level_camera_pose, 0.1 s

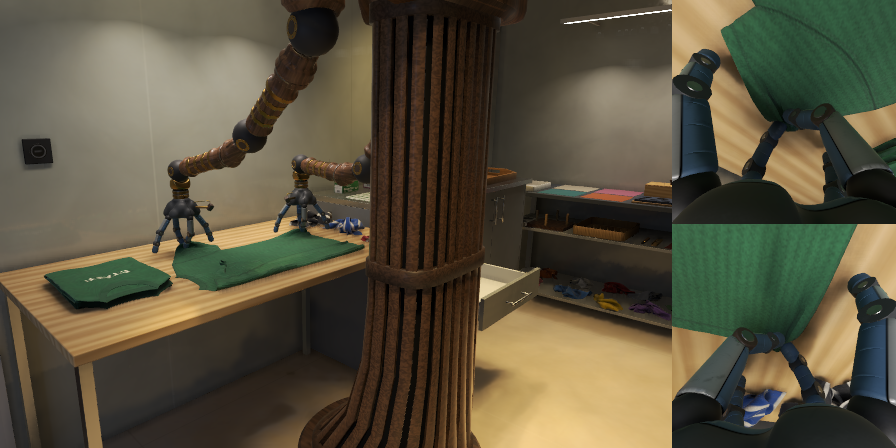R -150 481 2043, 0 100 0, -27 0 96, 0, tips 0 -12 177, 115 0 177, 0 6 174, -115 0 177. L -585 480 1767, 0 100 0, 72 0 -70, 0, tips 0 11 176, 116 0 177, 0 -8 174, -116 0 177. Base. Camera 1319, 0 22 98, 100 0 0
R462620761500600500473500596000t500500500i500500500m500500500r500500500 L354620692500600500572500430000t500500500i500500500m500500500r500500500 B500500500

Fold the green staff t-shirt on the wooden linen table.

R462619761t500526480m500466470r499500500 L354618692500600500572500430000t500474481i501500500m500534472r501500501
